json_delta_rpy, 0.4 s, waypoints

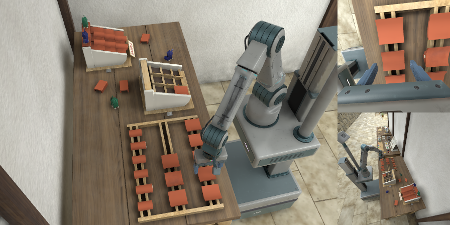R 405 253 70, 1 0 -100, 100 -6 1, 80. Base. Camera 690 794 1169, -14 -60 -79, -97 23 1

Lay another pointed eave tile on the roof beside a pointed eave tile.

{"arm": {"position": {"x": -1.5, "y": -0.6, "z": -38.8}, "rotation": {"roll": 0.1, "pitch": 0.5, "yaw": 0.0}}, "base": {"forward": 0.2, "left": 0.0, "turn_left": 0.0}}
